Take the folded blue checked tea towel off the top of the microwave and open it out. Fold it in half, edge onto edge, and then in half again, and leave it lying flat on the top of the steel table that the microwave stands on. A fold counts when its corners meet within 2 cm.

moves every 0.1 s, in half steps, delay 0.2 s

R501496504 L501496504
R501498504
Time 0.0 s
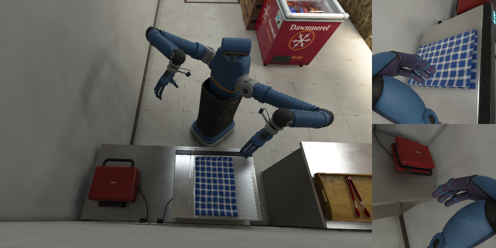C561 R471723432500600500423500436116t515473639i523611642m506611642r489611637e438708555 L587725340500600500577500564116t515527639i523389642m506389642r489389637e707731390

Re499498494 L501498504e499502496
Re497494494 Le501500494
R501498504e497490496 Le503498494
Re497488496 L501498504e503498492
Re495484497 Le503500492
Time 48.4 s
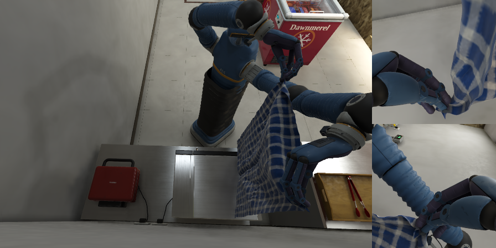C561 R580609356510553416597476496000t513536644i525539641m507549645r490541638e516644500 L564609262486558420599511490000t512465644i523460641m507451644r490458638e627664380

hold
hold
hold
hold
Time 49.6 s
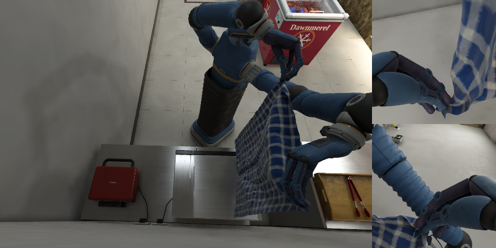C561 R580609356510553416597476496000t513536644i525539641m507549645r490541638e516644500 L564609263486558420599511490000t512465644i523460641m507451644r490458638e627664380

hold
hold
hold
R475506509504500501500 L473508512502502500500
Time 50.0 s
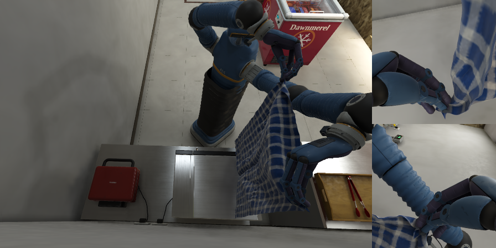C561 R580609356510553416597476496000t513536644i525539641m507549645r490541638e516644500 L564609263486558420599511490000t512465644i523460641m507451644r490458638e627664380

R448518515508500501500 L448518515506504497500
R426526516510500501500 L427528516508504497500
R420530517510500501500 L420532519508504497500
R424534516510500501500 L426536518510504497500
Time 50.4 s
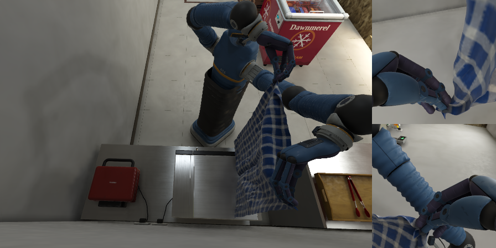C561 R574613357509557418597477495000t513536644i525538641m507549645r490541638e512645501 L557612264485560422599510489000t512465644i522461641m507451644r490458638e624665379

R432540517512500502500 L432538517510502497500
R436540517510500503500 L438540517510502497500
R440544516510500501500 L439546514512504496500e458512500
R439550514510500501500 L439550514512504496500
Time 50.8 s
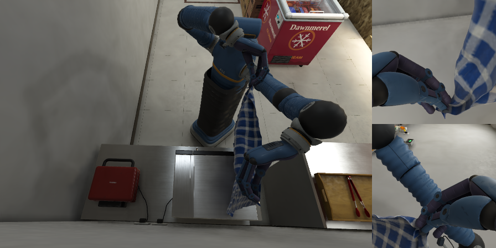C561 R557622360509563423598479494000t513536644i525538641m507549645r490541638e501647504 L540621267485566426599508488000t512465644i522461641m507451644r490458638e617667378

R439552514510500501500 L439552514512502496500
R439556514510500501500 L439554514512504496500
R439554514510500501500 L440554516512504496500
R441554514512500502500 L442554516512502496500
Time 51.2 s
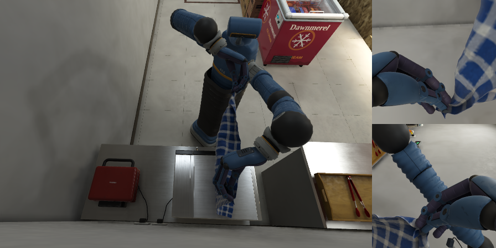C561 R545632362508568427598480492000t513536644i525538641m507549645r490541638e490651507 L529632268486572432599507486000t512465644i522461641m507451644r490458638e611671377

R443554514510500503500 L443556514512502496500
R443556514510500501500 L443554514512502496500
R441556514510500501500 L443556514510502497500
R441554514510500501500 L442556516508502497500
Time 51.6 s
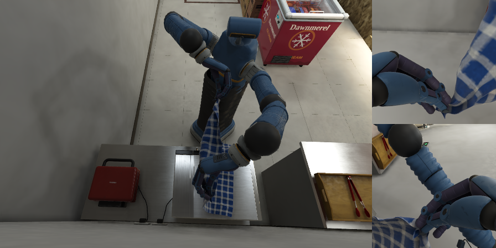C561 R531647365507574433598482491000t513536644i525538641m507549645r490541638e481656510 L514646271487578440599505485000t512465644i522461641m507451644r490458638e604675375

R441554514508500501500 L444556516506502497500e463522497
R443556514508500501500e474526500 L442554516506502497500e456520502
R441556514508500501500e475526497 L444554516508502497500e450522503
R443552514508500503500e477528495 L444554516508500499500e446524503
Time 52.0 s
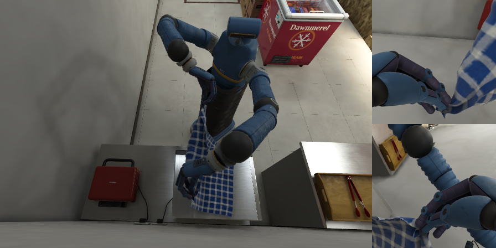C561 R518660367507578438598483490000t513536644i525538641m507549645r490541638e472662512 L501660273488582444599503484000t512465644i522461641m507451644r490458638e598680374

R445550513508500501500e477532491 L447552513506500499500
R455542510508502501500e483530490 L457544512506502497500
R467530509506500501500e490522487 L467530512
R485514508e496516486 L483512510502500500500
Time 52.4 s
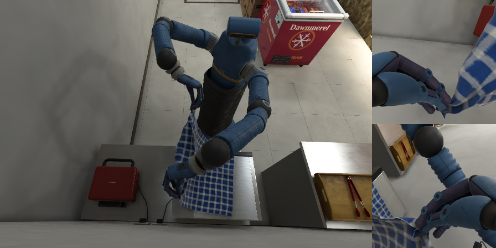C561 R505672369507582443598484488000t513536644i525538641m507549645r490541638e466666515 L489672275489585449599503483000t512465644i522461641m507451644r490458638e591685373

L501500508
hold
R503496506 L505496507
hold
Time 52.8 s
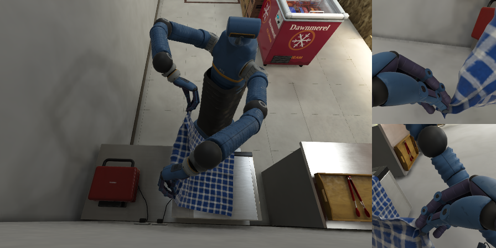C561 R502675369506583445598485488000t513536644i525538641m507549645r490541638e463668515 L486675276490586450599502483000t512465644i522461641m507451644r490458638e587686374

R497498505
L499496506
hold
hold
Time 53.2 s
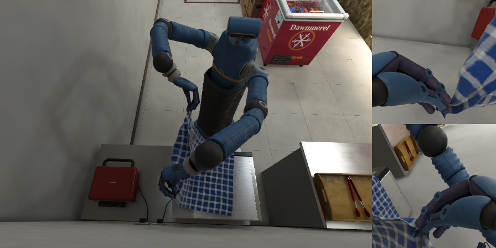C561 R502675369506583445598485488000t513536644i525538641m507549645r490541638e463669515 L486675276489586450599502483000t512465644i522461641m507451644r490458638e587686374

L503496508
hold
hold
hold
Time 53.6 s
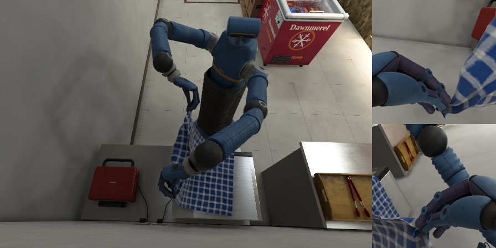C561 R502675369506583445598485488000t513536644i525538641m507549645r490541638e463669515 L486675276489586450599502483000t512465644i522461641m507451644r490458638e587686374

hold
hold
L503496508
hold
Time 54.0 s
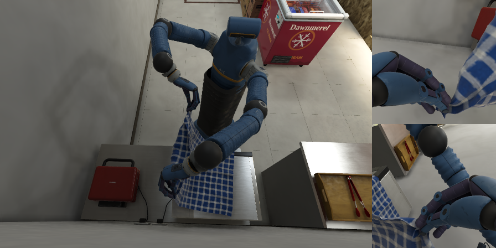C561 R502675369506583445598485488000t513536644i525538641m507549645r490541638e463669515 L486675276490586450599502483000t512465644i522461641m507451644r490458638e587686374

R503506506502502500500 L505506505
R505526507504502501500 L505528505502500500500
R511548507508500501500 L513550504506500497500
R521566505510500501500 L520566501508500497500
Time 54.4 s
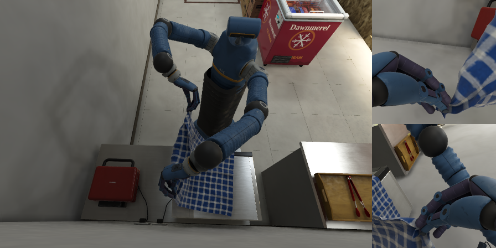C561 R503677370506584445598485487000t513536644i525538641m507549645r490541638e463669515 L486677276490586450599502483000t512465644i522461641m507451644r490458638e588687373

R534572501512500500500 L532570498508500499500
R546566500512500500500 L546568496510500499500
R556560498510500501500 L558560496510500499500e553542473
R560560498508500501500 L560556496510502499500e552538479
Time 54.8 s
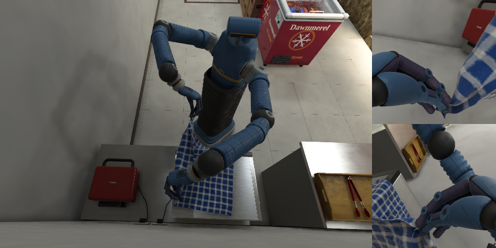C561 R508692370505588452598487486000t512536644i525538641m507549645r490541638e462671514 L491692275491589455599501483000t512465644i522461641m507451644r490458638e598696366

R560560498508500501500 L560556494510502499500
R558558496510498501500 L557558492510500499500
R556558494510500501500 L557560492510500499500
R558560494510500501500 L557558492510500497500
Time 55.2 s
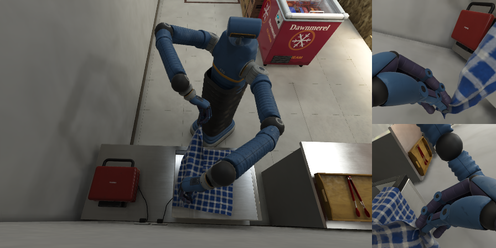C561 R521706369504591458598489486000t512536644i525538641m507549645r490541638e464672510 L504706273492592461598501483000t512465644i522461641m507451644r490458638e613705361

R560558496508500501500m498483491 L559558492510500497500
R562558496508500501500 L560556494508500499500e543534490
R560558496508500501500e515550446 L559558492508500499500e541532492
R560560496510500501500e502582437 L559556492510500499500e534532495
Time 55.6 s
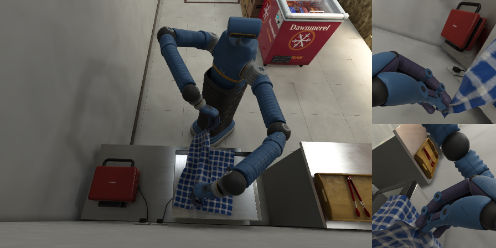C561 R533720367504594465598490485000t512536644i525538641m507549645r490541638e469674503 L517720271494594467599501483000t512465644i522461641m507451644r490458638e624713358

R556560494510500501500e506580441 L555560492510500499500
R556560494510500501500e525554444 L555560492510500497500
R558558496510500501500e531544447 L557558492510500497500
R558558498510500503500e531554443 L557556492510500499500
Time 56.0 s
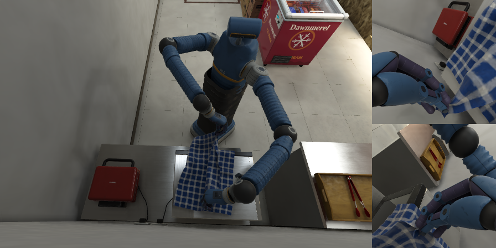C561 R546733365503596472598492484000t512536644i525538641m507549645r490541638e470686494 L529733268494596474599501483000t511465644i522461641m507451644r490458638e636720356

R550552499510500503500e533548447 L550550493510500499500
R540544499510500501500 L538542495510500497500
R524528501508500499500 L524528499
R508510503 L510510503504500499500
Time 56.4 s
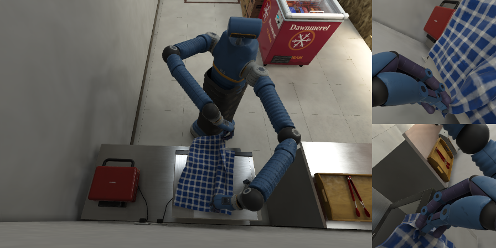C561 R557746364502598480599495484000t512536644i525538641m507549645r490541638e475694485 L541746266496598481599501483000t511465644i522461641m507451644r490458638e644726356

R501498506500500500500
hold
hold
hold
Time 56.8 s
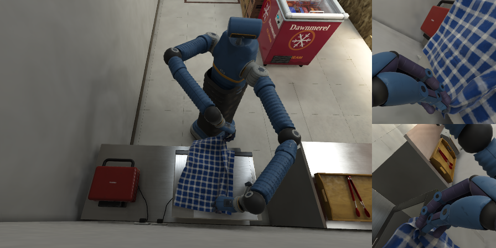C561 R559749364502599483599495484000t512536644i525538641m507549645r490541638e477695483 L543749266497599483599501483000t511465644i522461641m507451644r490458638e645728356

R502498502
R502498500 L500496500
R502496500 L500494500
L500494502498500500500
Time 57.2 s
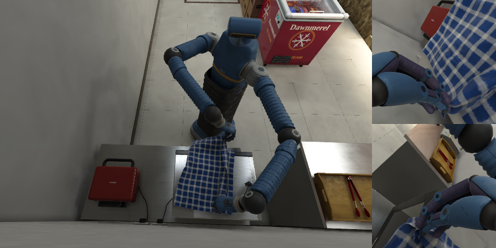C561 R560749364502599483599495484000t512536644i525538641m507549645r490541638e477695482 L543749266497599483599501483000t511465644i522461641m507451644r490458638e645728356

hold
hold
hold
hold
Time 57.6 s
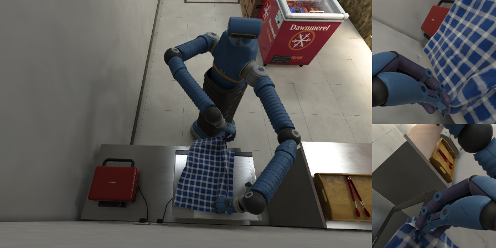C561 R560749363502599483599495484000t512536644i525538641m507549645r490541638e478695482 L543749265496598483599501483000t511465644i522461641m507451644r490458638e645728356

hold
R489476506498500500500 L489474508498500500500
R477454509494500499500 L477452509496500501500
R465432511492500499500 L468430514492500501500
R459422512490500499500 L462420515490500501500
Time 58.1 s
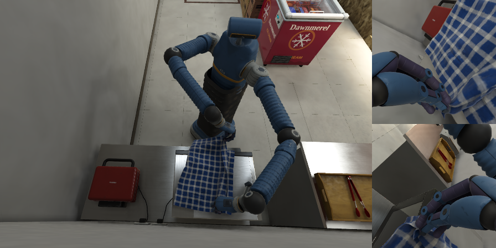C561 R559748363502598483599495484000t512536644i525538641m507549645r490541638e477695483 L542748265496598482599501483000t511465644i522461641m507451644r490458638e644727356

R457414512488500500500 L458412516490500501500e452462502
R455414512488500498500 L455414514490500501500e450460505
R453416510490500497500 L454414514488500504500e450462505
R449418511490500499500 L450418515488500504500
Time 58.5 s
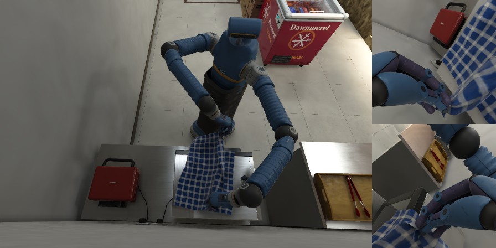C561 R549730365502597474599493484000t512536644i525538641m507549645r490541638e473689489 L533730267495597476599500483000t511465644i522461641m507451644r490458638e637720356

R445422513490500499500 L446422515488500502500
R441420514488502500500 L442422518488500502500
R438424517488500500500 L440422520486500502500
R440424516490500499500 L440422520486498504500
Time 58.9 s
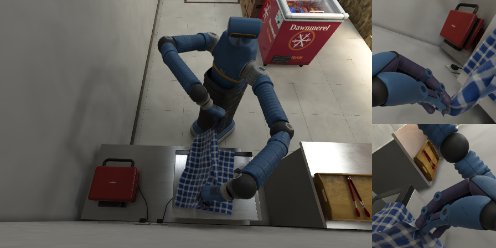C561 R538713366504594467598491485000t512536644i525538641m507549645r490541638e468685496 L521713269494594468598501483000t511465644i522461641m507451644r490458638e628712358

R440424516490500497500 L440424518486500504500e434458517
R437426515490500497500 L438426518488500502500
R431434515490500499500 L432432519488500502500
R425442516490500499500 L426440520488500504500
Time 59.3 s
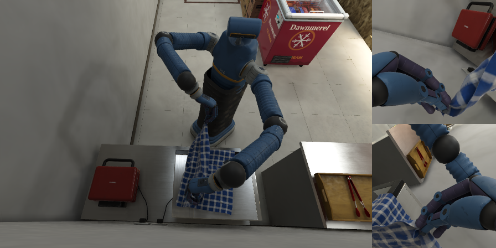C561 R525697368505591459598488486000t512536644i525538641m507549645r490541638e464682503 L508697272492591459598501483000t511465644i522461641m507451644r490458638e616703361

R420446519490500499500 L424446520488500504500
R418452519490500499500 L420450521488500502500
R416460519490500499500 L416460523490500501500
R418476519492500499500 L416474523490500501500
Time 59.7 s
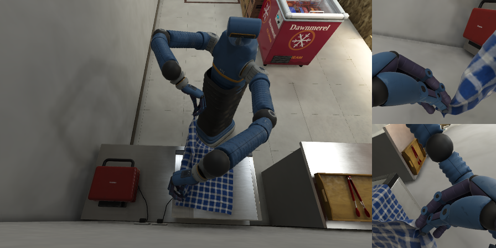C561 R508685371505588452598487487000t512537644i525538641m507549645r490541638e459681508 L492685274490588453598502483000t511465644i522461641m507451644r490458638e600695366

R426508518494502501500 L426508520
R439538514 L442540516496500501500
R457546510 L461548509e474526500
R475538505 L473538508e478518501
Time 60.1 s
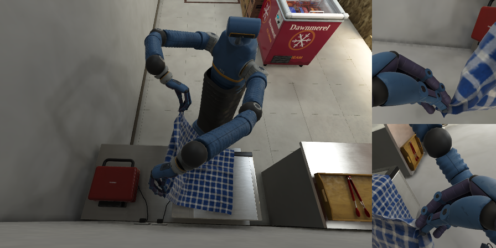C561 R491684374505585448598486487000t512537644i525538641m507549645r490541638e454684514 L474684278490585448598501483000t511465644i522461641m507451644r490458638e582691374

R489518506 L487516508
hold
hold
R499494508
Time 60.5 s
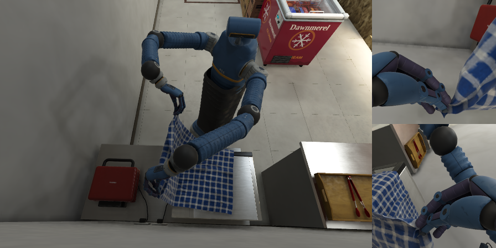C561 R486691374505585448598486487000t512537644i525538641m507549645r490541638e449689516 L469691278490585448598501483000t511465644i522461641m507451644r490458638e581694373

hold
L501498504
hold
hold
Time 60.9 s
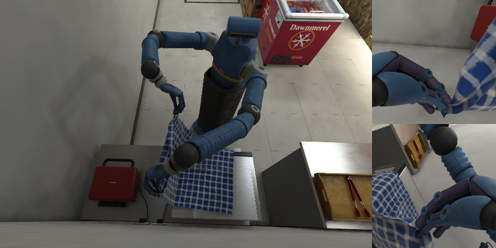C561 R485691375505585448598486487000t512537644i525538641m507549645r490541638e449689517 L469691279489585448598501482000t511465644i522461641m507451644r490458638e581694373

hold
L503494508
hold
hold
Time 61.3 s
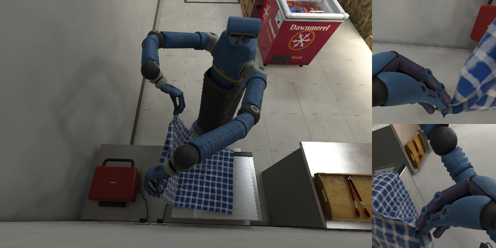C561 R486691374505585448598486487000t512537644i525538641m507549645r490541638e449689516 L469691278489585448598502483000t511465644i522461641m507451644r490458638e581695373

hold
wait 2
R483512508 L483512510
R463526511 L463526513
R447538513 L450538515
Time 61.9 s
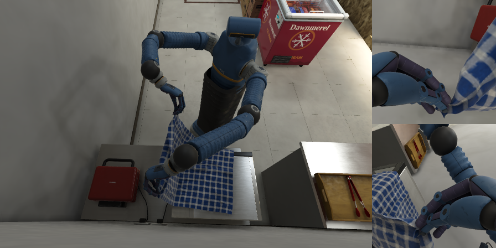C561 R485691374505585448598486487000t512537644i525538641m507549645r490541638e449689516 L469691278489585448598501483000t511465644i522461641m507451644r490458638e581695373

R445538514 L448540515
R451536513 L454536514
R465528511 L465528513
R483514508 L485514510
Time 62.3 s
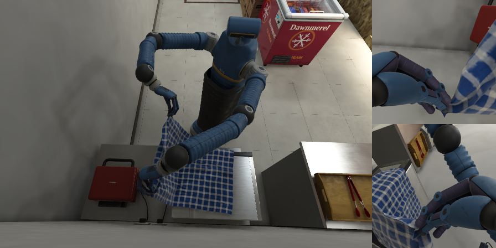C561 R476699376505585448598486487000t512537644i525538641m507549645r490541638e444695519 L459699280490585448598501483000t511465644i522461641m507451644r490458638e574698375

R497502506
hold
L505496507
R499496504
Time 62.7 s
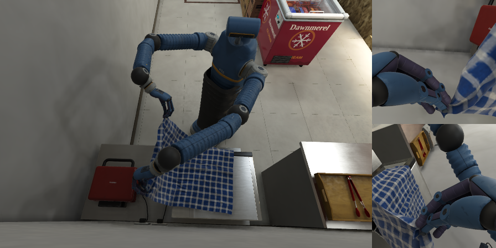C561 R471703377505585448598486487000t512537644i525538641m507549645r490541638e443697520 L454703281490585448598501483000t511465644i522461641m507451644r490458638e570700376

hold
L499496508
hold
R503494506
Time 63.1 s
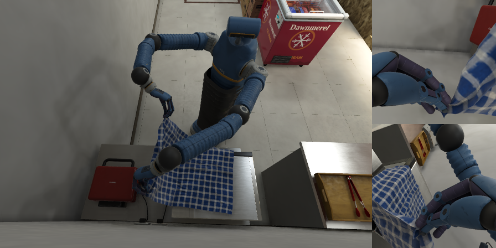C561 R471703377505585448598486487000t512537644i525538641m507549645r490541638e442697521 L454703281489585448598502482000t511465644i522461641m507451644r490458638e569700376

hold
hold
hold
hold
